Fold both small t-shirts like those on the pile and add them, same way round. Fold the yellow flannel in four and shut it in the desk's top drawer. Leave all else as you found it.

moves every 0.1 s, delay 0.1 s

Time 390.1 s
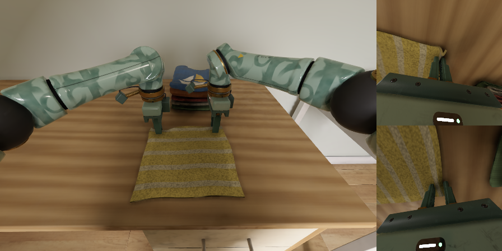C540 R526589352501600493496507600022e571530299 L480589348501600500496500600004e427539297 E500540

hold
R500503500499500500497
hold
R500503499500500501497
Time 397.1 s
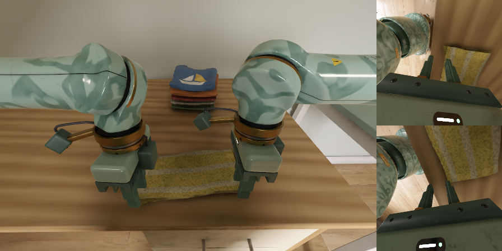C540 R530574292500599486507514599030e602522288 L480574288500599486507514599030e408522287 E500540

hold
R500500500 L501500499500500500500
hold
L500499499
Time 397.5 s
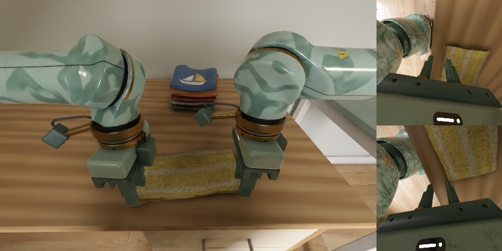C540 R530573292500599486508514599030e602521288 L480573287500599486507514599030e408521287 E500540

R496499502500504499507 L494498500501497500500
R488496505501511499500 L485494502502492500500
R481494506502515498500 L478491502502488500500
R479494506502517498500 L476490502502486500500
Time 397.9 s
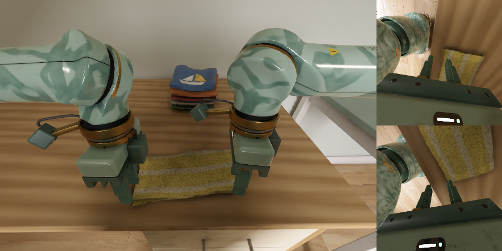C540 R527572293500599487518513598037e600520289 L476572288501599488500512599030e404520285 E500540

R480495507502517498500 L476491503503486500500
R480496507502517499500 L478492503503487500500
R480497506503517499500 L478492503503487500500
R480497506503517498500 L478492503502487500500
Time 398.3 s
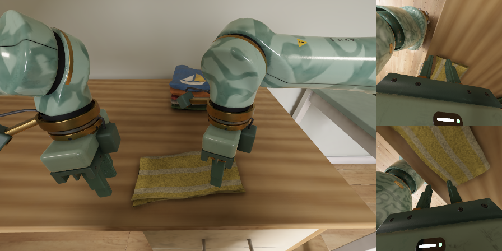C540 R518571296499599490543510590037e592519292 L466568289504600492479508598030e394518276 E500540

R480497506502517498500 L479493503502487500500
R480498506502517499500 L480495503502487500500
R480499506502517499500 L480495504503486500500
R480499505502517498500 L480496504503486501500
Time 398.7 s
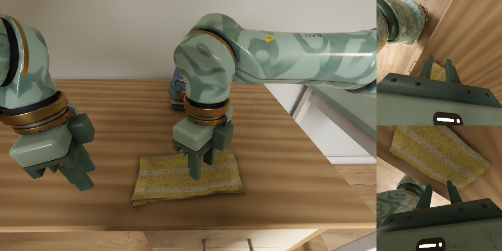C540 R509570299500600493564506576037e583519295 L457565291506600497461505592030e386518268 E500540

R479499505502517498500 L481497503502486500500
R479500505503516498500 L482497503501485500500
R478501505503514498500 L482497504500483499500
R477501505502514498500 L482498505500483499500
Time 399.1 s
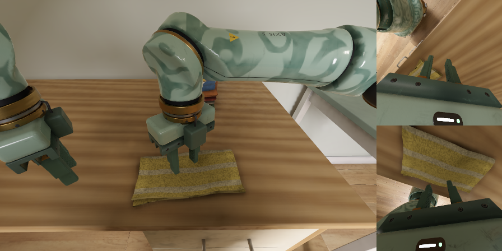C540 R500570301501600496581501559037e573518296 L448564293506600501441503581030e381519261 E500540

R476501505502514499500 L482498505500483499500
R476502505502514499500 L482498505500483499500
R477503505502513498500 L483499505500483499500
R478504504502513498500 L484499505500483499500
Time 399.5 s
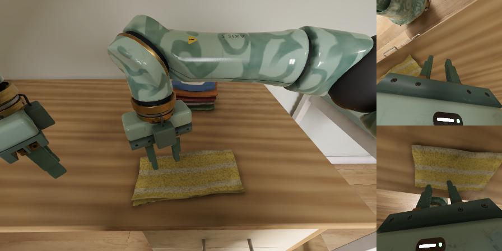C540 R490571303503600497591498540037e562519297 L440564295508600502422505563030e377521254 E500540

R479505504503514498500 L485499505500482499500
R482506503503514498500 L486498504500482499500
R486507502502513499500 L487499504500483500500
R489508501501512499500 L488499504500484500500
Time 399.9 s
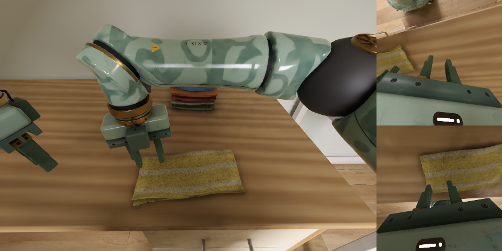C540 R481573305506600499598494521037e551519296 L434563297509600504409506540030e374523250 E500540

R492512500501509498500 L489499505499484499500
R495518499501506498500e492515501 L491499504499486499500
R497518499501503499500 L494500502499490500500
L498500501500495500500
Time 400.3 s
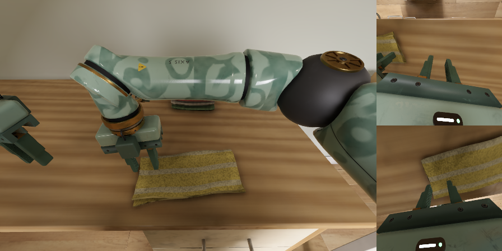C540 R478580305509600499599491508037e546524296 L429564299509599505402508519030e373524247 E500540

hold
L500499499500500500500
hold
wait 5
R497504498
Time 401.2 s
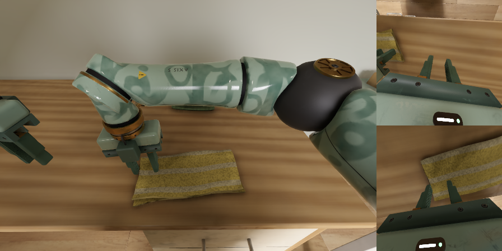C540 R478582305509600500599491508037e546526296 L429564300509599505402508517030e373524247 E500540

R494509498
R495511498
R498512499
R499512499
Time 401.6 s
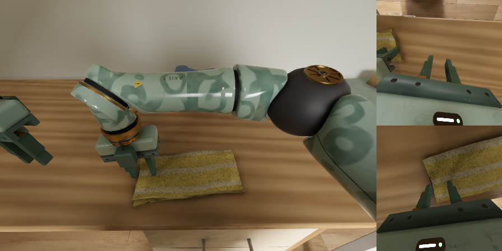C540 R476585305509600500599491508037e544528296 L429564300509599505402508517030e373524247 E500540

R500512499
R500507499
hold
hold
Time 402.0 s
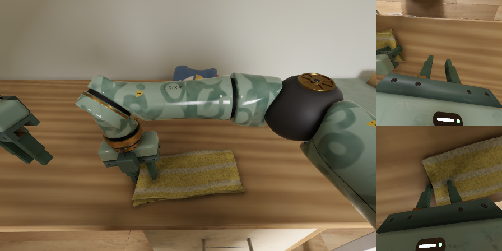C540 R476589305509600500599491508037e544531296 L429564300509599505402508517030e373524247 E500540

hold
R500502500500500500497
hold
R501502500500500500497
hold
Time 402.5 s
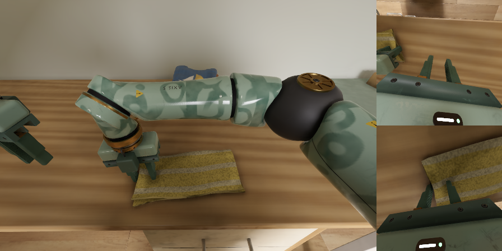C540 R476589305509600500599491508035e544531296 L429564300509599505402508517030e373524247 E500540

R500502500500500500497
hold
R500502500500500500497
hold
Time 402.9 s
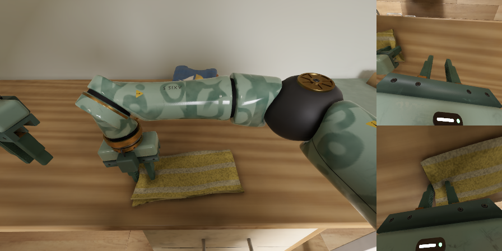C540 R476589305509600500599491508029e544531296 L429564300509599505402508517030e373524247 E500540

R500502500500500500497
hold
R500502500500500500497
hold
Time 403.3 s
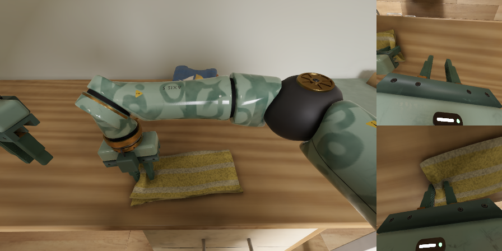C540 R476589305509600500599491508024e543531296 L429564300509599505402508517030e373524247 E500540

R500502499500500501497
hold
R500502500500500500497
hold
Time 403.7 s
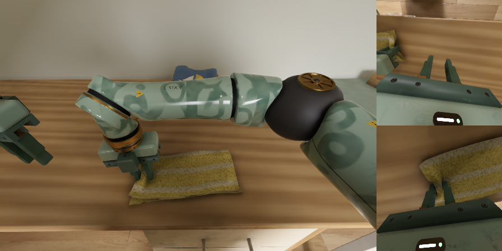C540 R476589305509600500599491508019e544531296 L429564300509599505402508517030e373524247 E500540

R500502500500500500497
hold
hold
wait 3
R500502500500500501493
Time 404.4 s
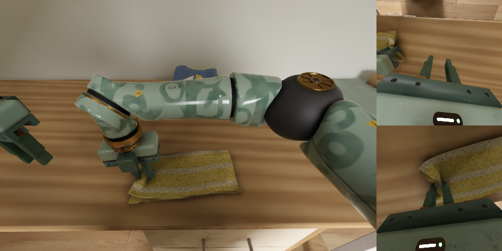C540 R476589305509600500599491508016e543530296 L429564300509599505402508517030e373524247 E500540

hold
hold
hold
hold
R503492500500500502495
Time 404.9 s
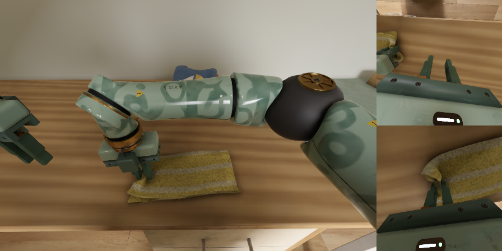C540 R476589305509600500599491508013e544531297 L429564300509599505402508517030e373524247 E500540

R507481500500500505500
R510475501500501506500
R512475501500501505500
R513477501500500505500
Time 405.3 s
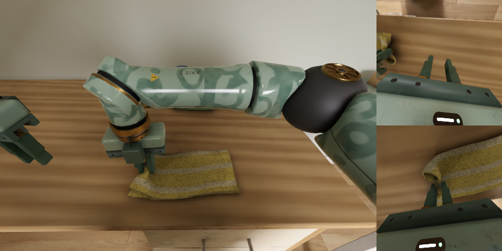C540 R479581305502600500600498507013e550528297 L429564300509599505402508517030e372524247 E500540

R514479501500500506500
R516480501499501506500
R518481501499501506500
R519483501500500506500
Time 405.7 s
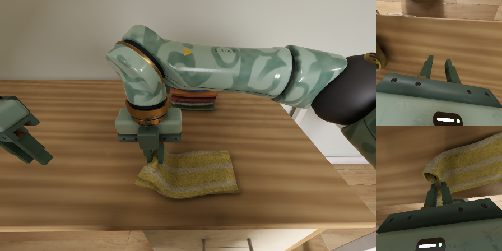C540 R486572306493600500600507507013e560525298 L429564300509599505402508517030e373524247 E500540

R521485502500500506500
R522487502500501505500
R523488502500501505500
R523491501499500506500
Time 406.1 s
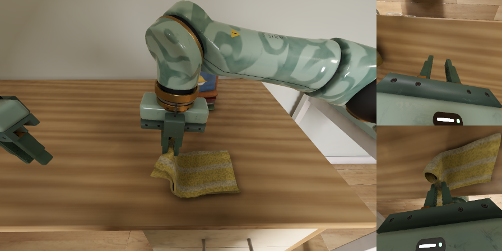C540 R493567307486599500599514506013e573524298 L429564300509599505402508517030e373524247 E500540

R524495502499500506500
R524500502500501506500
R524504502500501507500
R524507502500500507500
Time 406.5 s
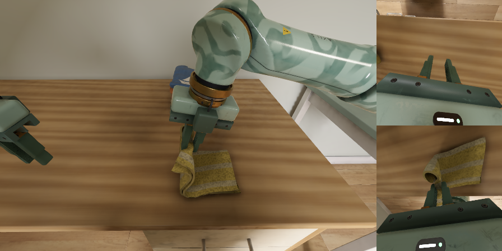C540 R505565309475597500597525505013e586528296 L429564300509599505402508517030e373524247 E500540

R523509502499500506500
R521511501499501506500
R521513501500501507500
R520515502500500507500
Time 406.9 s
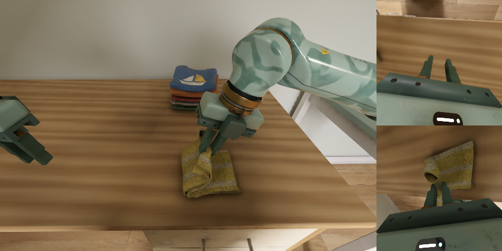C540 R515569310466594499594534504013e600535292 L429564300509599505402508517030e373524247 E500540

R517516502500500507500
R514518501499501506500
R513520501499501506500
R512522500500500507500
